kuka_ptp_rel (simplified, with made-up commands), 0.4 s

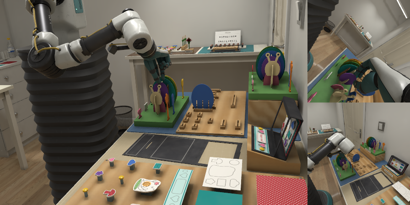R joints 14 40 102 87 -88 -70, 446 -279 140, 19 19 -96, 10 97 21, 13, tips 15 33 125, 24 61 125, 6 61 125, -10 40 66, -21 39 60. Torso joints 456. Base. Camera 605 -1266 383, -18 93 -31, 98 16 -9

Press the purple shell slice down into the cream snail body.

PTP_REL {A1 0.43, A2 0.36, A3 -1.68, A4 1.81, A5 0.03, A6 -0.72}
GRIP(12.7)
SET_middle({middle_x 0.0, middle_y -1.1, middle_z -0.2})
